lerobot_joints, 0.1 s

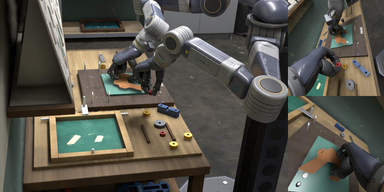R joints 32 81 -97 114 41 -89 93, 459 -91 43, 0 -1 -100, 99 -17 0, 17, tips 17 24 107, 17 68 108, 7 45 64, -10 41 58, -22 41 52. L joints 61 79 -81 116 88 -67 -7, 408 126 109, 0 1 -100, -50 87 1, 11, tips 15 -32 124, 24 -59 126, 6 -56 125, -10 -41 60, -21 -40 54. Torso joints 507. Base. Camera 733 1335 727, -22 -86 -46, -97 22 5
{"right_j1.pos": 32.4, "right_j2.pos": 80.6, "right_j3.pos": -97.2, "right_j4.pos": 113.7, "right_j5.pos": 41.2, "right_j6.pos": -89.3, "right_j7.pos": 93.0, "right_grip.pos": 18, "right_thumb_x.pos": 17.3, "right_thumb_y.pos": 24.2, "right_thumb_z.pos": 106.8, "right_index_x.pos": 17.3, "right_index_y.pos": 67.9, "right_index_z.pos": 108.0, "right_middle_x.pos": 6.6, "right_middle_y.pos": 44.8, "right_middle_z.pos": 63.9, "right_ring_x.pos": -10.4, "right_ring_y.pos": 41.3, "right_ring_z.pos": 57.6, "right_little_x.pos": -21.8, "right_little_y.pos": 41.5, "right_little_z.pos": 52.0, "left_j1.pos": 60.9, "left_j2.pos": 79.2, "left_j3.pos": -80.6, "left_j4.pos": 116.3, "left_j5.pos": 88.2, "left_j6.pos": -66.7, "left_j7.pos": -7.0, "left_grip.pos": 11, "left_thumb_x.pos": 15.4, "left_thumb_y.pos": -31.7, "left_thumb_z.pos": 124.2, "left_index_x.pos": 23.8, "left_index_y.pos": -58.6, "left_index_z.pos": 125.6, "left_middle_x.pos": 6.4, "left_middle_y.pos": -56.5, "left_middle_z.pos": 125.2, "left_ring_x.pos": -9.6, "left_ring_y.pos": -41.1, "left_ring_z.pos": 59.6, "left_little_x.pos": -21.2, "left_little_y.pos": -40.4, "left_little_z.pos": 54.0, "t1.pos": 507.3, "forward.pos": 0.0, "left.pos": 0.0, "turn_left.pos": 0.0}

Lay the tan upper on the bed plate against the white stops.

{"right_j1.pos": 32.8, "right_j2.pos": 80.6, "right_j3.pos": -97.1, "right_j4.pos": 113.4, "right_j5.pos": 41.5, "right_j6.pos": -88.4, "right_j7.pos": 92.0, "right_grip.pos": 2, "right_thumb_x.pos": 16.9, "right_thumb_y.pos": 27.1, "right_thumb_z.pos": 105.3, "right_index_x.pos": 18.2, "right_index_y.pos": 63.4, "right_index_z.pos": 106.5, "right_middle_x.pos": 6.6, "right_middle_y.pos": 44.9, "right_middle_z.pos": 63.9, "right_ring_x.pos": -10.6, "right_ring_y.pos": 41.4, "right_ring_z.pos": 57.5, "right_little_x.pos": -21.1, "right_little_y.pos": 40.6, "right_little_z.pos": 52.5, "left_j1.pos": 61.0, "left_j2.pos": 79.2, "left_j3.pos": -80.6, "left_j4.pos": 116.3, "left_j5.pos": 88.2, "left_j6.pos": -66.7, "left_j7.pos": -7.0, "left_grip.pos": 0, "left_thumb_x.pos": 16.0, "left_thumb_y.pos": -35.7, "left_thumb_z.pos": 123.2, "left_index_x.pos": 23.0, "left_index_y.pos": -54.8, "left_index_z.pos": 124.5, "left_middle_x.pos": 6.3, "left_middle_y.pos": -55.6, "left_middle_z.pos": 124.1, "left_ring_x.pos": -9.7, "left_ring_y.pos": -41.2, "left_ring_z.pos": 59.4, "left_little_x.pos": -20.9, "left_little_y.pos": -40.5, "left_little_z.pos": 53.9, "t1.pos": 507.3, "forward.pos": -0.1, "left.pos": 0.1, "turn_left.pos": 0.0}
